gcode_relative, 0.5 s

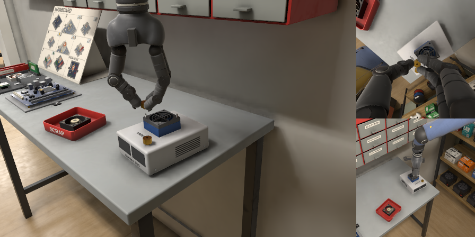R 621 -534 902, 1 1 -100, 37 -93 0, 6, tips 0 -15 176, 15 14 177, -15 14 178. Base. Camera 96 -845 1140, 83 36 -43, 38 -92 -5

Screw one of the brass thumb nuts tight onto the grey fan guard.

G91 G1 X10.9 Y6.6 Z-11.3 A0.1 B0.1 C7.1 S0.0
